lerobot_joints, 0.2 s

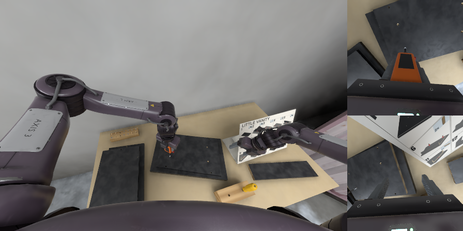R joints 72 83 -103 103 -46 2 -52, 405 -376 928, 17 25 -95, -33 -90 -30, 80. L joints 93 15 -115 102 -65 -4 -34, 407 24 969, 3 -1 -100, -48 -88 -1, 42. Torso joints 864. Base. Head 0 50. Camera 129 -3 1571, 64 0 -77, 0 -100 0
{"right_j1.pos": 72.2, "right_j2.pos": 83.3, "right_j3.pos": -103.4, "right_j4.pos": 103.4, "right_j5.pos": -46.2, "right_j6.pos": 2.1, "right_j7.pos": -51.8, "right_grip.pos": 73, "left_j1.pos": 92.8, "left_j2.pos": 15.2, "left_j3.pos": -114.8, "left_j4.pos": 101.6, "left_j5.pos": -65.2, "left_j6.pos": -4.0, "left_j7.pos": -33.6, "left_grip.pos": 38, "t1.pos": 863.7, "forward.pos": 0.0, "left.pos": 0.0, "turn_left.pos": 0.0, "pan.pos": -0.1, "tilt.pos": 49.9}

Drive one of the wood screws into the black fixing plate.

{"right_j1.pos": 72.3, "right_j2.pos": 83.2, "right_j3.pos": -103.3, "right_j4.pos": 103.2, "right_j5.pos": -46.4, "right_j6.pos": 2.2, "right_j7.pos": -51.8, "right_grip.pos": 73, "left_j1.pos": 91.2, "left_j2.pos": 15.0, "left_j3.pos": -115.8, "left_j4.pos": 99.9, "left_j5.pos": -64.2, "left_j6.pos": -3.1, "left_j7.pos": -35.2, "left_grip.pos": 29, "t1.pos": 862.6, "forward.pos": 0.0, "left.pos": 0.0, "turn_left.pos": 0.0, "pan.pos": -0.1, "tilt.pos": 49.9}
